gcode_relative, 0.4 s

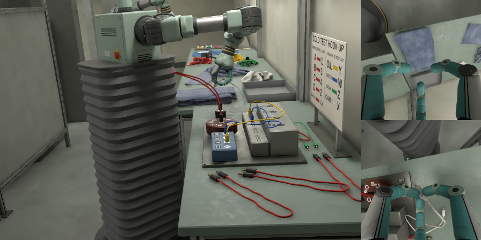R 367 -190 177, -37 16 -91, 92 20 -34, 9, tips 0 -12 130, 12 5 132, -12 5 132. L 476 293 371, 26 4 -97, 33 94 13, 44, tips 0 30 133, 26 -15 132, -26 -15 133. Base. Camera -799 -1539 561, 55 78 -29, 80 -59 -8

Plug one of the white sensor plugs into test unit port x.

T1 G91 G1 X-0.1 Y-0.1 Z21.9 A2.6 B-13.1 C18.3 S0.0
T1 M100 (thumb) 0.0 -1.0 1.0
T1 M100 (middle) 0.0 0.1 -1.0
